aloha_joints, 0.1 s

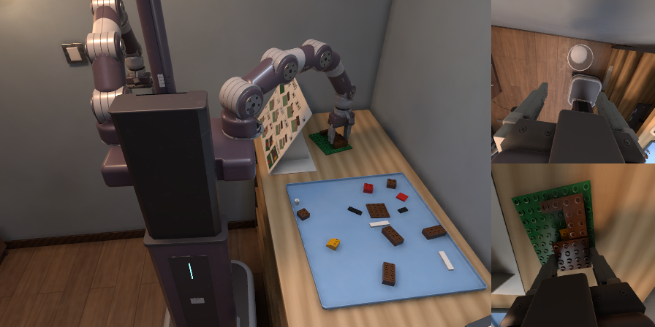R joints 53 70 11 61 -1 39 -70, 360 -593 40, -1 0 -100, 30 -95 0, 63. L joints 5 32 19 92 0 37 -5, 476 228 196, 0 0 -100, 0 -100 0, 94. Torso joints 803. Base. Camera -867 -187 886, 79 0 -62, -3 -100 -4
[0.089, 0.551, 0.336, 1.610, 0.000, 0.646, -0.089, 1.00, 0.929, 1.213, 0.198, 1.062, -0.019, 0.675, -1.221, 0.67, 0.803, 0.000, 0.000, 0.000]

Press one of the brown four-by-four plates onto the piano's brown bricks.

[0.085, 0.551, 0.333, 1.607, -0.003, 0.652, -0.083, 1.00, 0.930, 1.248, 0.195, 1.037, -0.014, 0.677, -1.225, 0.56, 0.802, 0.000, 0.000, 0.000]
